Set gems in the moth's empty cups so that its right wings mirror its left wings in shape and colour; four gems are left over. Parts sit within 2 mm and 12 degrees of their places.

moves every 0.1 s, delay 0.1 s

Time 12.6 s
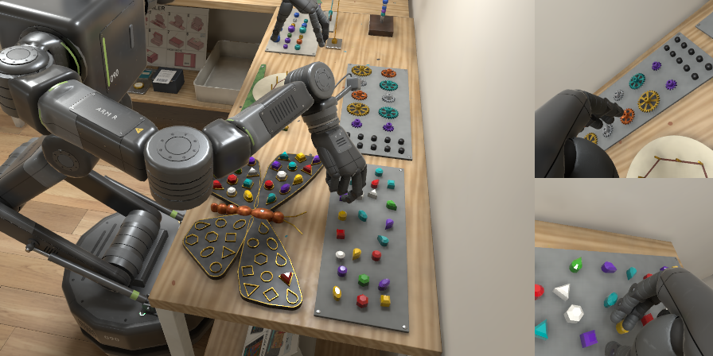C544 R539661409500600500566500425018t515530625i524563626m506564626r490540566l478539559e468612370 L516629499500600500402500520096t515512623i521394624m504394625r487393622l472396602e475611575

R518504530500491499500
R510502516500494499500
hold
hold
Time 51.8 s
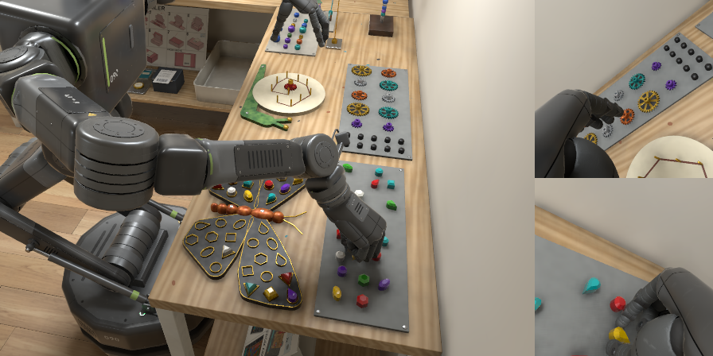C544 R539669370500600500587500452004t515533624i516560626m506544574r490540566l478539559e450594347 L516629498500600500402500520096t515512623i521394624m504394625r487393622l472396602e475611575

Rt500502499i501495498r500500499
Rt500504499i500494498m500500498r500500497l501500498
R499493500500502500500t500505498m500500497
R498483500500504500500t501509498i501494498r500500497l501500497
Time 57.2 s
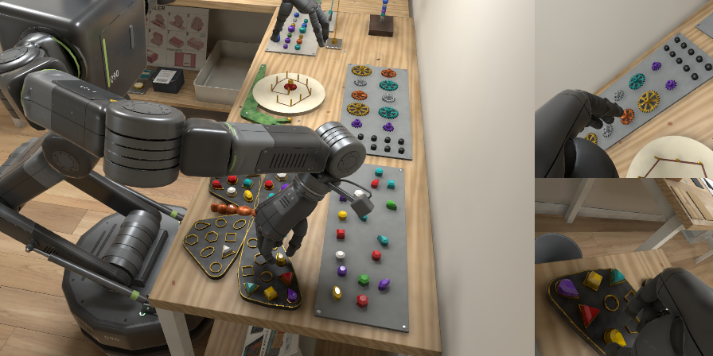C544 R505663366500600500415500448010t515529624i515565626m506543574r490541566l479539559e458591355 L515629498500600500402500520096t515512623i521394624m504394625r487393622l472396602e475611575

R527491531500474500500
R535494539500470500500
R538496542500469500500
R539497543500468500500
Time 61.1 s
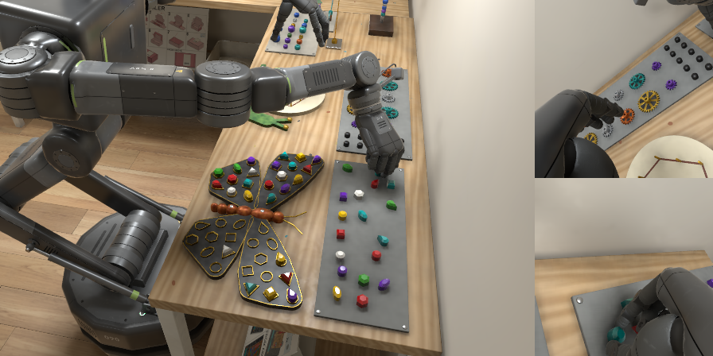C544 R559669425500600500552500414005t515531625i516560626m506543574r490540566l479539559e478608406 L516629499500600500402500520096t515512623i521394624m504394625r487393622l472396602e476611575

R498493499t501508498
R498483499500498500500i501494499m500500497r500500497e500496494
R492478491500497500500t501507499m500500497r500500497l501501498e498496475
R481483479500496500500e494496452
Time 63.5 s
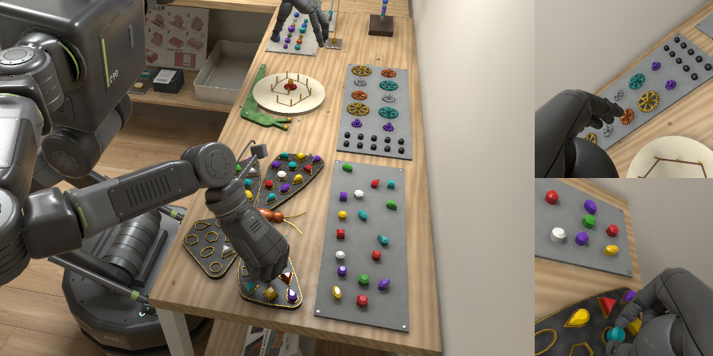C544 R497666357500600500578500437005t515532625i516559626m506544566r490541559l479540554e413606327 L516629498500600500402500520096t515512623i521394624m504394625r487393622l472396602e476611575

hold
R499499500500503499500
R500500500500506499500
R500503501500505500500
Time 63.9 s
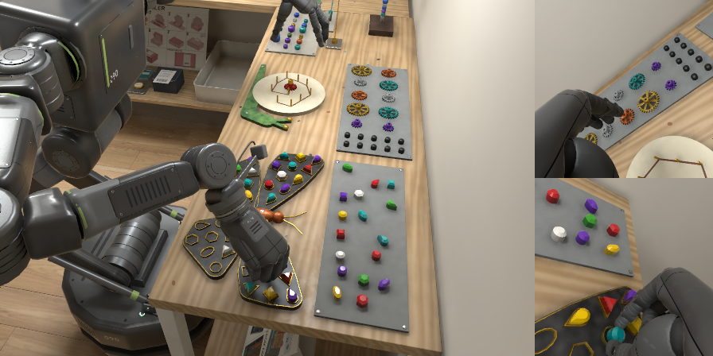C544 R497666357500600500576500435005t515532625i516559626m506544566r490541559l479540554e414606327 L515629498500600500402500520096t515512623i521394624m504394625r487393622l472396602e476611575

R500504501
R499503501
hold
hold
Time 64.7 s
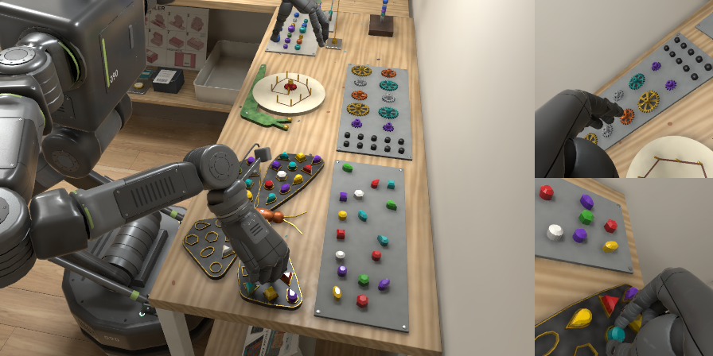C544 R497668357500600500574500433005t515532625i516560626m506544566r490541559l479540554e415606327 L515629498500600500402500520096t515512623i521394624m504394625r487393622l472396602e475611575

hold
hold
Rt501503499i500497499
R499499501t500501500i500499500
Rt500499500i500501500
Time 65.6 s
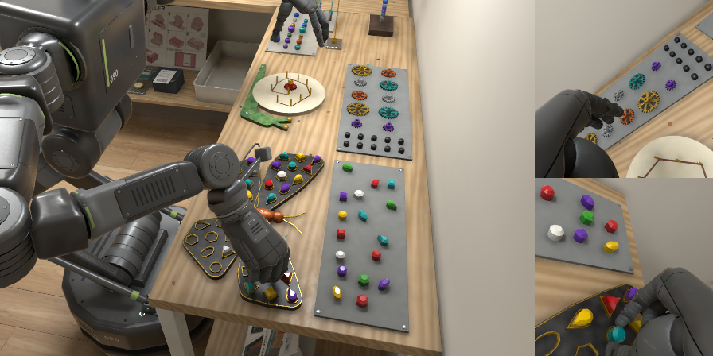C544 R497668357500600500574500433009t515529625i516562626m506544566r490541559l479540554e415606327 L515629498500600500402500520096t515512623i521394624m504394625r487393622l472396602e475611575

Ri499503499m500498504r500500503l500500503
Rm500498504r500500504
Rt500500499m500499504
Rr500500502l500500502
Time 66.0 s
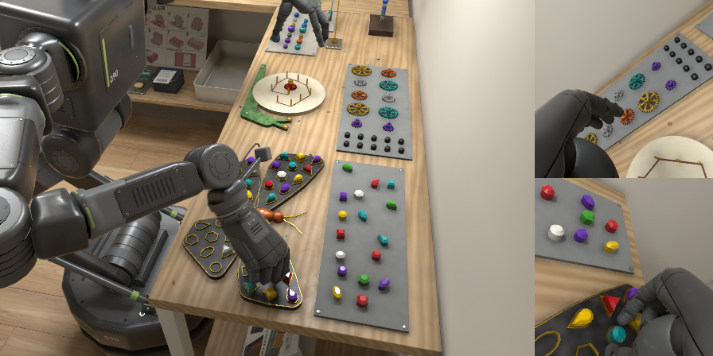C544 R497668357500600500574500433011t515528624i515565625m506542571r490541563l478540557e415606327 L515629498500600500402500520096t515512623i521394624m504394625r487393622l472396602e475611575

Rt500501500m500500502r500500502
Rm500500502
Rm500501502
Rr500499501l501499501
R500497501i500499500
R500488501500501500500m500501501r500499501
R504479500500502500500l500499501
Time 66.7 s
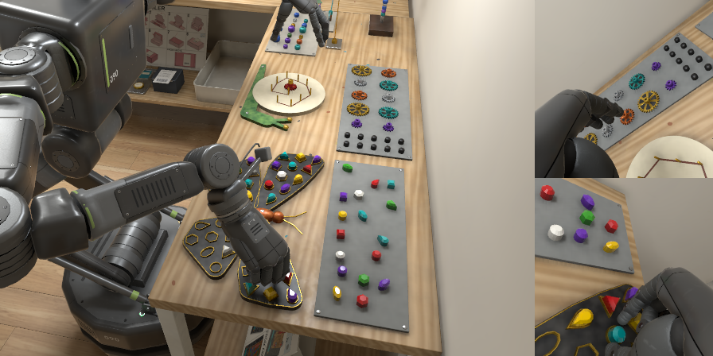C544 R497667357500600500574500433010t515529625i515566625m506543573r490540566l479539559e415606327 L515629498500600500402500520096t515512623i521394624m504394625r487393622l472396602e475611575

R518479499500504500500l500500501
R534486497500505500500e532494510
R549493496500506500500e543495515
R558496495500507500500
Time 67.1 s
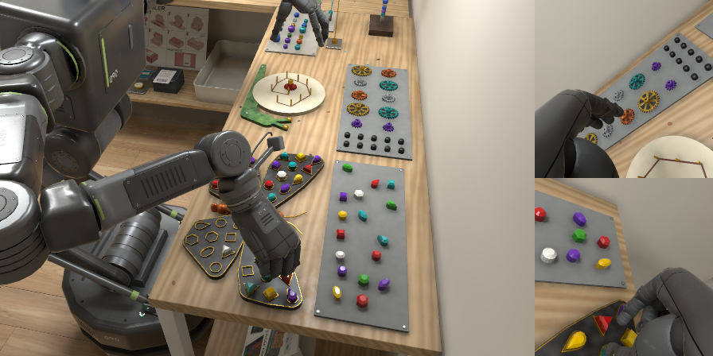C544 R509661356500600500570500429010t515529625i515565625m506543574r490540566l478539560e425604330 L515629498500600500402500520096t515512623i521394624m504394625r487393622l472396602e475611575

R561498496500507499500
R561499496499507499500
R561500495499507499500
R560502495499507499500
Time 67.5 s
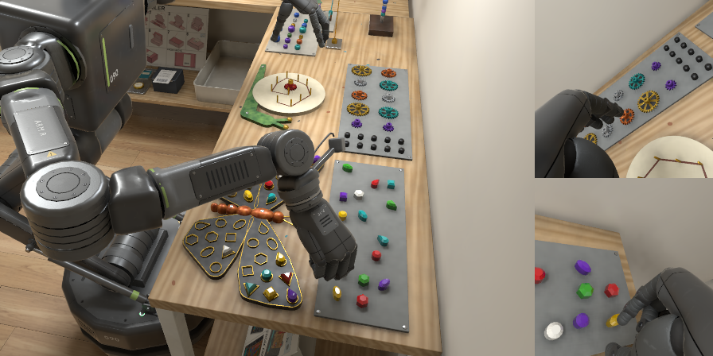C544 R529661355499600500564500423010t515529625i515565625m506543574r490540566l478539560e444604341 L516629498500600500402500520096t515512623i521394624m504394625r487393622l472396602e475611575

R550504496500506499500
R536505497500505499500
R520503498
hold
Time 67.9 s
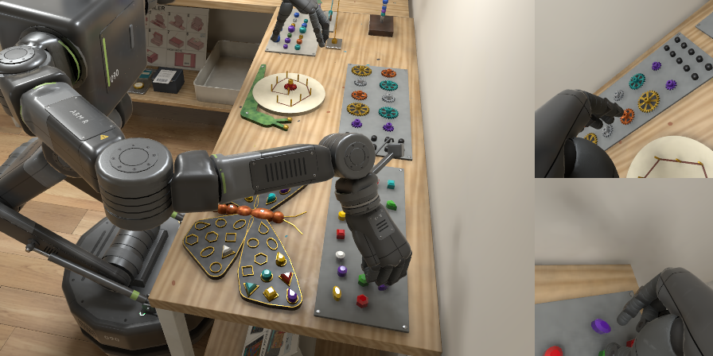C544 R547662353500600501558501418010t515529625i515565625m506543574r490540566l478539560e456606352 L516629498500600500402500520096t515512623i521394624m504394625r487393622l472396602e475611575

hold
hold
hold
hold
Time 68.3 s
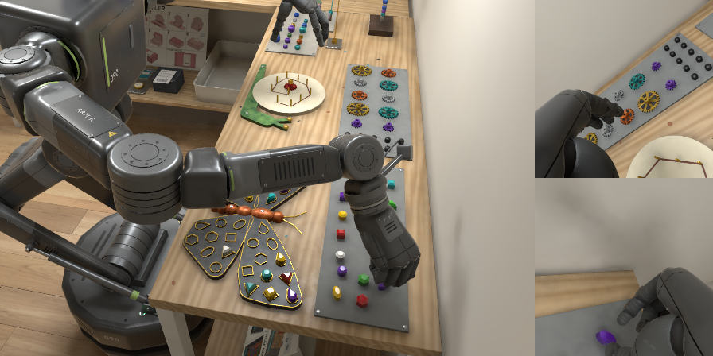C544 R548663353500600500558500418010t515529625i515565625m506543574r490540566l478539560e457606352 L515629498500600500402500520096t515512623i521394624m504394625r487393622l472396602e475611575

R500511500500501500500
R500520500
R500519500
R499508500
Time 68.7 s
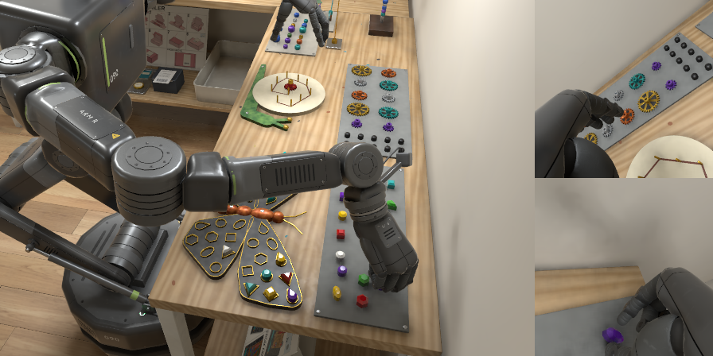C544 R549669353500600500557500418010t515529625i515565625m506543574r490540566l478539560e457609353 L516629498500600500402500520096t515512623i521394624m504394625r487393622l472396602e475611575

R499500500
hold
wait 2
Rt500504500i500497500
Rt500506500i500495500
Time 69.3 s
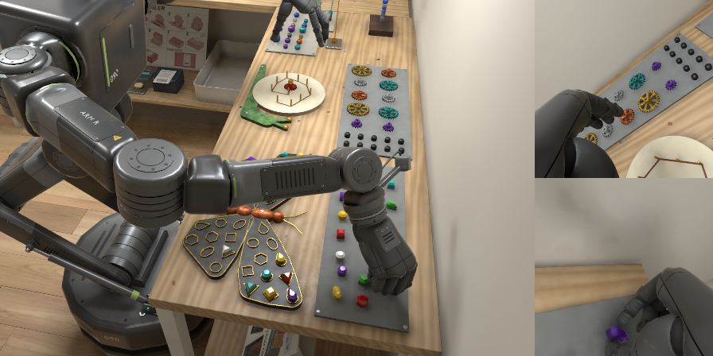C544 R549669353500600500557500418008t515531625i515564625m506543574r490540566l478539560e457609353 L516629498500600500402500520096t515512623i521394624m504394625r487393622l472396602e475611575

Rt500506500
Rt500506500i500495500
Rt500506500i501495500
Rt500504499i500497499
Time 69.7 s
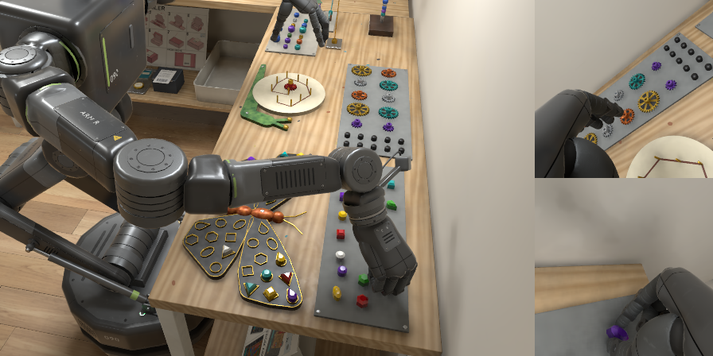C544 R548669353500600500557500418002t515535625i516560626m506544574r490540566l478539560e457609353 L516629498500600500402500520096t515512623i521394624m504394625r487393622l472396602e475611575

R499497500t501506498i501494498m500500497r500500497l501500497
R498488500500502500500t501506497
R496479501500507500500t501509498i502491498m500500497r500500497
R485478506500518500500i501491498m500500497r500500497l500500498
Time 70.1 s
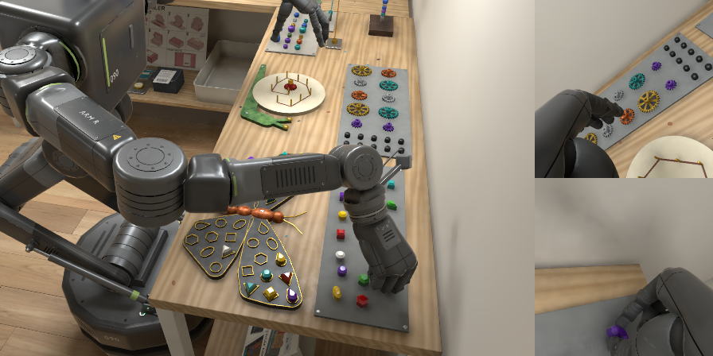C544 R548664353500600500552500415001t515536625i516560626m506544571r490540563l479539557e457607353 L516629498500600500402500520096t515512623i521394624m504394625r487393622l472396602e475611575

R473485513500530500500
R461492518500539500500m500500497r500500497l500500498
R456494520500542500500
R453496521500543501500m500500497r500501498l500501498e505498506
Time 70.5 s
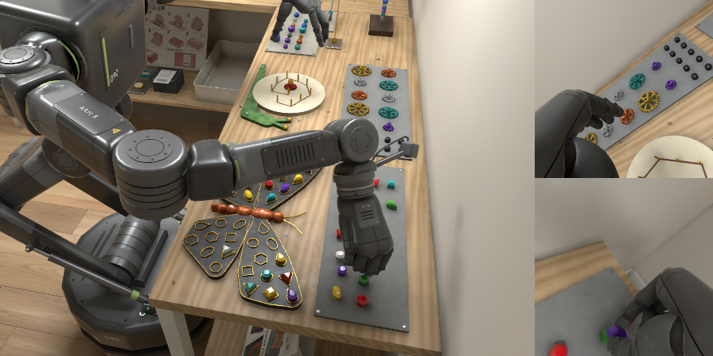C544 R534661360501600500505500400001t515536625i516559626m506544568r490540560l479539555e458606354 L516629498500600500402500520096t515512623i521394624m504394625r487393622l472396602e475611575

R452497521500544501500e506490506
R452497521500544501500e504480505
R451498521500544501500e503477504
R451498521500544501500e500476502
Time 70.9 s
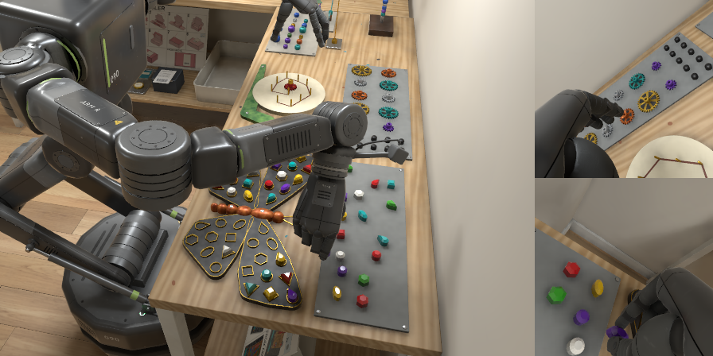C544 R518660367501600500457500410001t515536625i516559626m506544566r490541559l478540554e459600355 L516629498500600500402500520096t515512623i521394624m504394625r487393622l472396602e475611575

R452501521501544501500e497475500
R456502519501543501500e497477500
R463505516501540501500e496478500
R476511510501529501500e499489501
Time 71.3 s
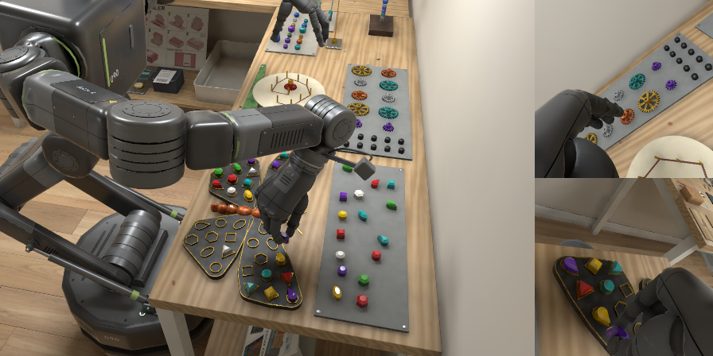C544 R502661374501600499416500445001t515536625i516559626m506544566r490541559l478540554e458591355 L515629498500600500402500520096t515512623i521394624m504394625r487393622l472396602e475611575

R488516504501518501500e502499502
R496513501501508501500
hold
hold
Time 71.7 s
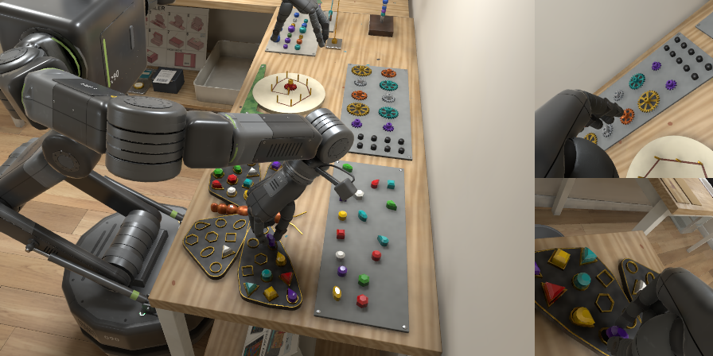C544 R499666375500600500409500459001t515536625i516559626m506544566r490541559l478540554e458591355 L516629498500600500402500520096t515512623i521394624m504394625r487393622l472396602e476611575

hold
R500500499500502500500
R501501499500503500500
R501503499
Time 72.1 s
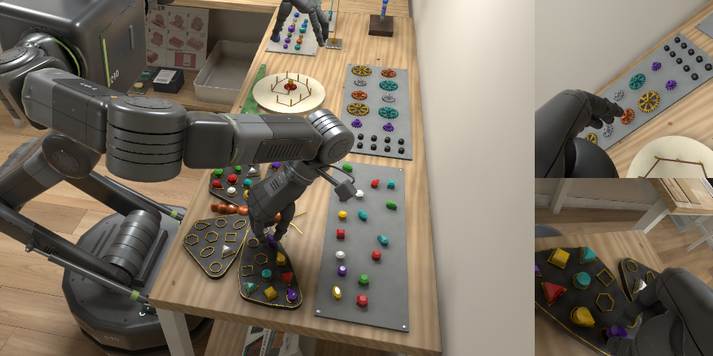C544 R499666375500600500408500461001t515536625i516559626m506544566r490541559l478540554e459591356 L515629498500600500402500520096t515512623i521394624m504394625r487393622l472396602e476611575

R500504500
hold
R499501500
hold
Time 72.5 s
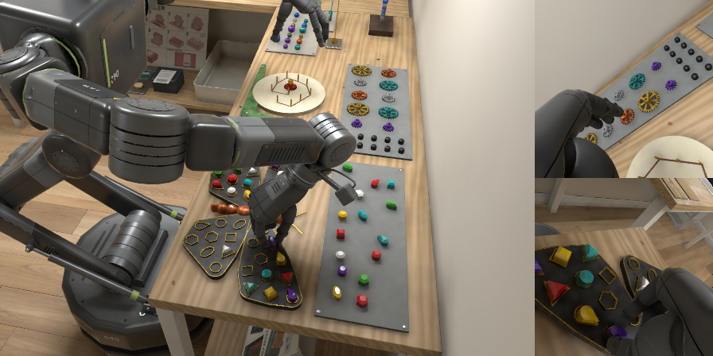C544 R500667375500600500408500462001t515536625i516559626m506544566r490541559l478540554e459592356 L516629498500600500402500520096t515512623i521394624m504394625r487393622l472396602e476611575

hold
Rt500504499i500496499
Rt499500500i500501500
Rt500499500
Rt500498500i500502500
Rt500498500i500502500
Rt500497500i499503500
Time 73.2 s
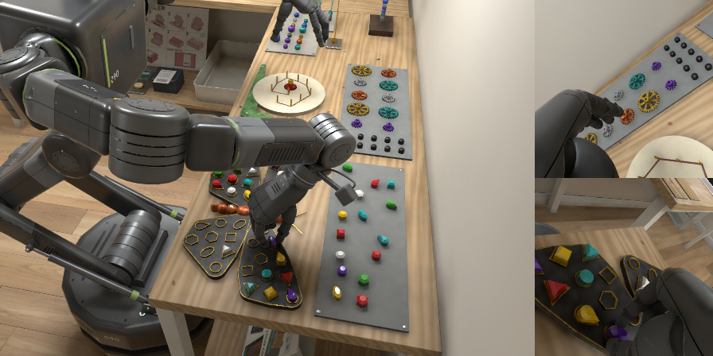C544 R500668375500600500408500462004t515533626i516561626m506544566r490541559l478540554e459592356 L516629498500600500402500520096t515512623i521394624m504394625r487393622l472396602e476611575

Rt500493499i499507499m500500502r500500502l500500502
Rt500495499i499505499m500500505r500498503
Ri500502499r500498503
Ri500499500m500500505r500499503l500500502
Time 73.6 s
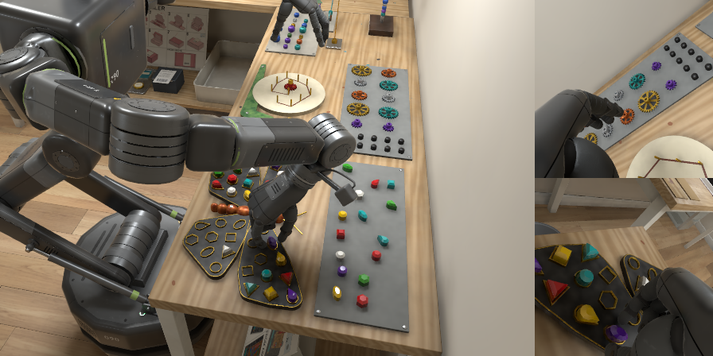C544 R500668375500600500408500462012t515528625i515567625m507544571r490539562l478540556e459592356 L516629498500600500402500520096t515512623i521394624m504394625r487393622l472396602e476611575

Rm500499503
Rt500501500m500500502r500500502l500500502
Rm500500502r500500502
hold
Rr500501502l501499502
R499497500
R500488500500498500500
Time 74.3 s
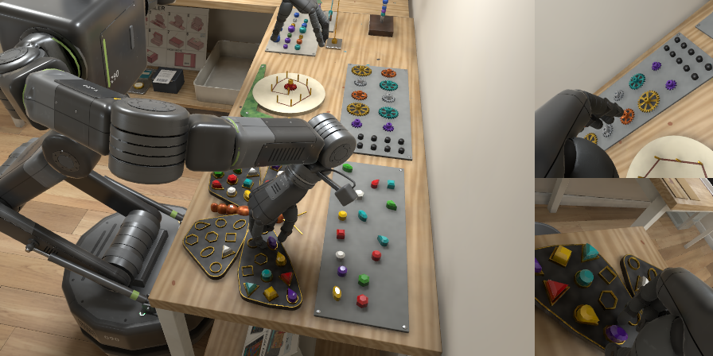C544 R500668375500600500408500462011t515529625i515565625m507543574r490540566l478540559e459592356 L516629498500600500402500520096t515512623i521394624m504394625r487393622l472396602e476611575

R502480502500495500500
R512480509500486500500
R524487518500478500500
R536493526500472500500
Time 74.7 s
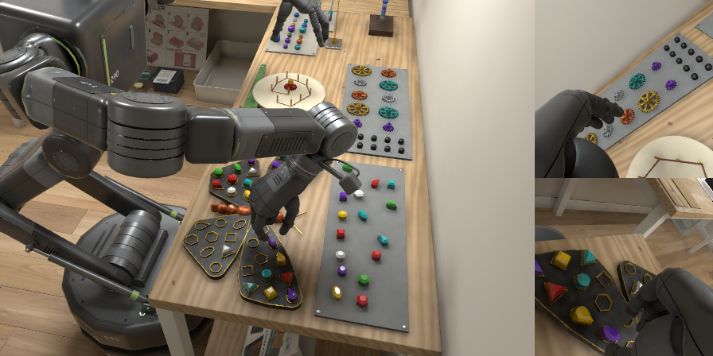C544 R503662377500600500413500451011t515529625i515565625m507543574r490540566l479539560e461589360 L515629498500600500402500520096t515512623i521394624m504394625r487393622l472396602e476611575

R541496531500470500500
R543497532500469499500
R544498532500469499500
R544499532500469499500
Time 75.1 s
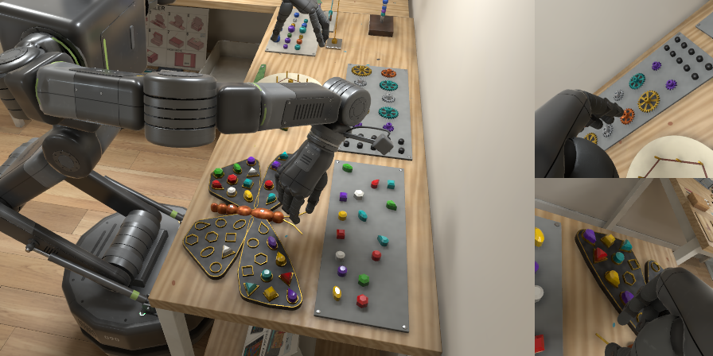C544 R521660390500600500442500418011t515529625i515565625m507543574r490540566l479539560e470590375 L516629499500600500402500520096t515512623i521394624m504394625r487393622l472396602e476611575

R544500532500469499500
R544502531500469499500
R543503530500469499500
R535504525500471499500
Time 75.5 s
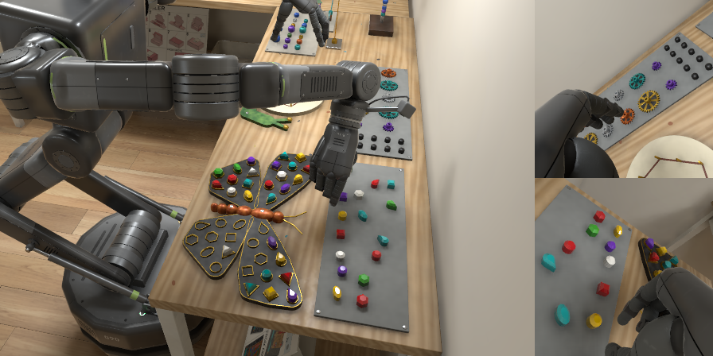C544 R536661401499600500474500403011t515529625i515565625m507543574r490540566l479539560e476593392 L516629499500600500402500520096t515512623i521394624m504394625r487393622l472396602e476611575

R526504519500475499500
R514502509500484499500
R505501503
hold
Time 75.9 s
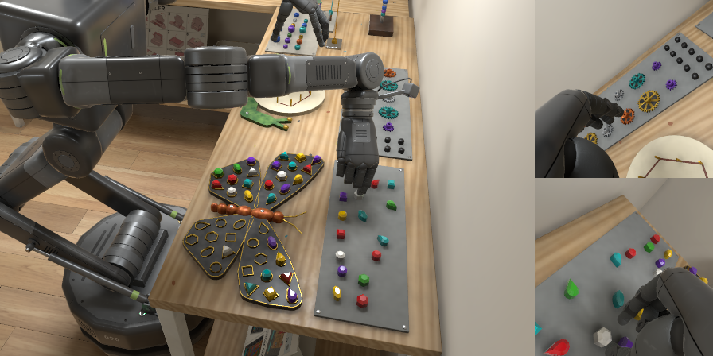C544 R545662408499600500502500400011t515529625i515565625m507543574r490540566l479539560e477594397 L516629499500600500402500520096t515512623i521394624m504394625r487393622l472396602e476611574

hold
R499499499
hold
R499505499
R500516499
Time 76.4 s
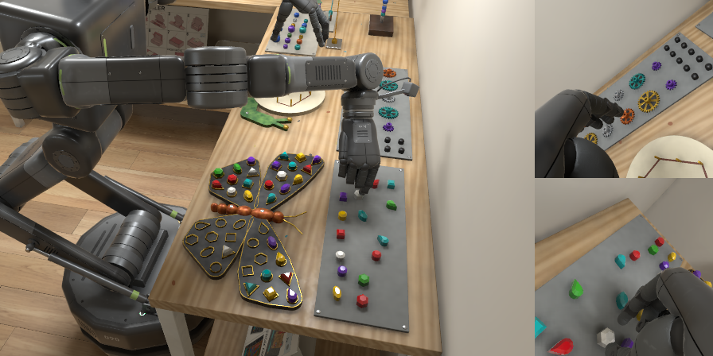C544 R545663408500600500503500400011t515529625i515565625m507543574r490540566l479539560e477595397 L516629499500600500402500520096t515512623i521394624m504394625r487393622l472396602e476611575

R500520498e502518503
R500513499e500514501
hold
hold
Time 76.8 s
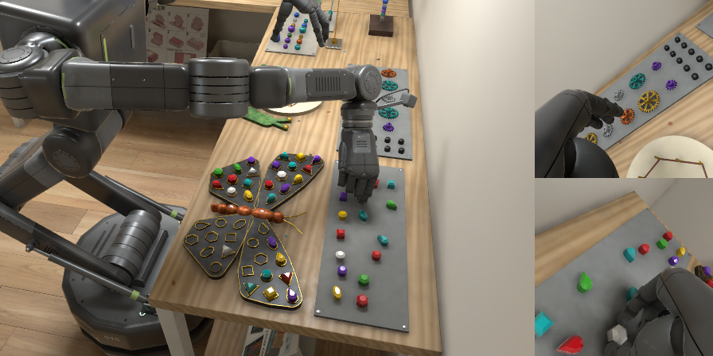C544 R546669407500600500503500400011t515529625i515565625m507543574r490540566l479539560e477599397 L516629499500600500402500520096t515512623i521394624m504394625r487393622l472396602e476611575

hold
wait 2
R499499498
hold
hold
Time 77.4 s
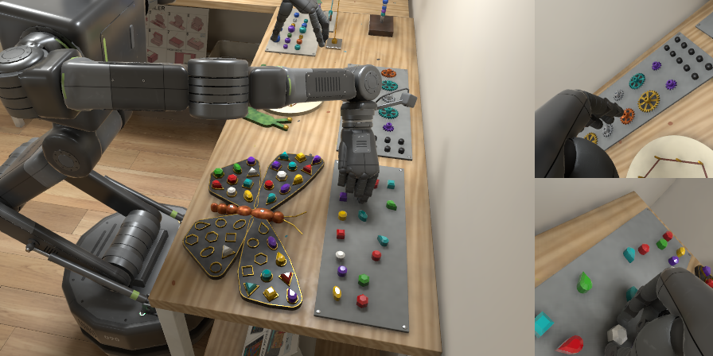C544 R546669407500600500503500400011t515529625i515565625m507543574r490540566l479539560e477599397 L516629499500600500402500520096t515512623i521394624m504394625r487393622l472396602e476611575

hold
Rt500503500i500497500
Rt500506500i500495500
hold
Rt500506500i501495500
Rt500504499i500496499m500500499r500500499
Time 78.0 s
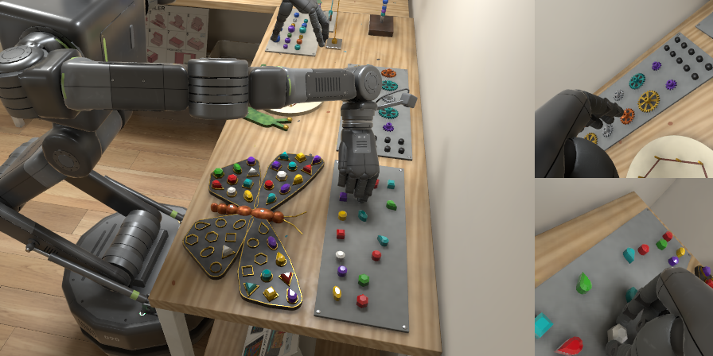C544 R546668407500600500503500400006t515532625i515563626m507543574r490540566l479539560e477599397 L516629499500600500402500520096t515512623i521394624m504394625r487393622l472396602e476611575

Rt500506498i501493498m500500497r500500497l500500498
R498497499
R498488499500502500500t501509498i502492498m500500497r500500497l501500497
R495479497500504500500i501492498m500500497r500500497
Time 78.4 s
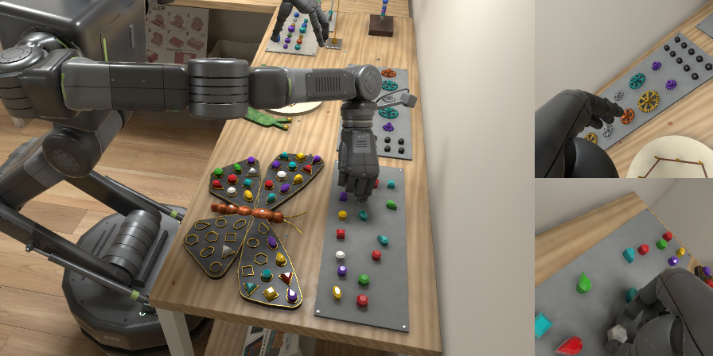C544 R545667407500600500502500400005t515532625i516561626m507544571r490540563l479539557e477599397 L516629499500600500402500520096t515512623i521394624m504394625r487393622l472396602e476611575

R485479488500508500500m500500497r500500497l500500498
R471485477500510500500m500500497l500500498
R459491467500511500500
R453494463500511500500m500500498r500501498l500501498
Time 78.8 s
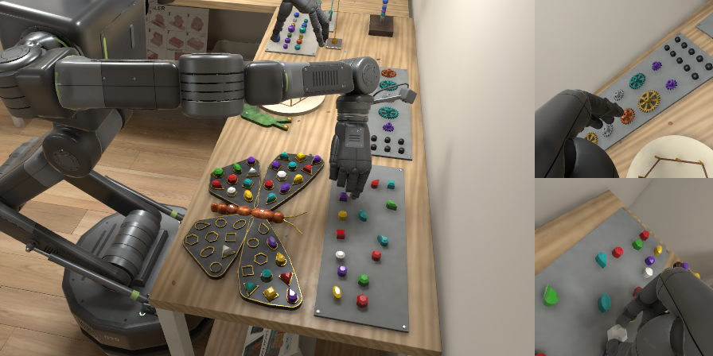C544 R535661398500600499489500401005t515533625i515562626m507544568r490540561l479539555e474592386 L516629498500600500402500520096t515512623i521394624m504394625r487393622l472396602e476611575

R450496461500512500500
R450497461501512500500
R450497461500512501500
R449498460500513501500
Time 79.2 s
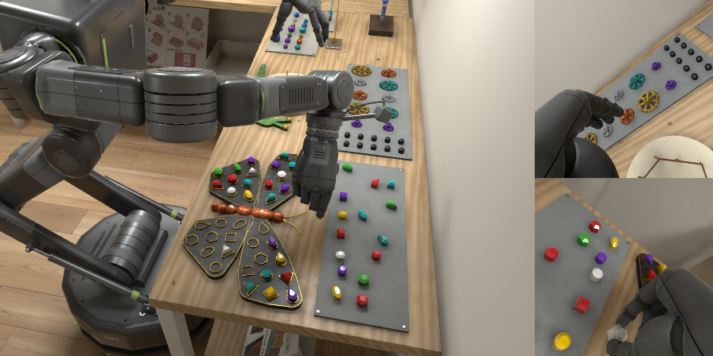C544 R516660384501600500473500404005t515533625i515562626m507544567r490541559l479540554e465587366 L516629499500600500402500520096t515512623i521394624m504394625r487393622l472396602e475611575

R449500460500513501500
R451501461500512500500
R455503465500511500500e468497466
R463505471500511501500
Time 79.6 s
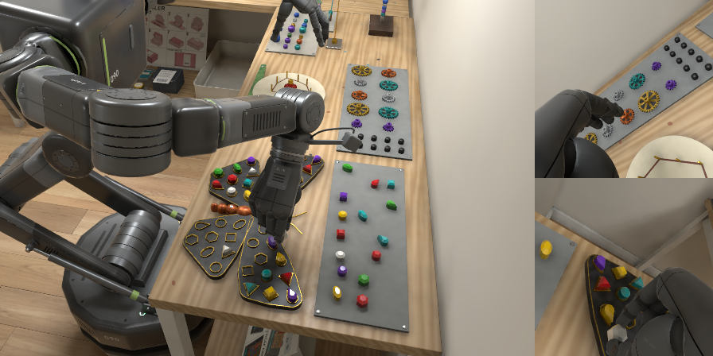C544 R500661371501600500460500408005t515533625i515562626m507544567r490541559l479540554e452586350 L515629498500600500402500520096t515512623i521394624m504394625r487393622l472396602e475611575

R476510482500510501500
R489515492500509501500
R497513498
hold
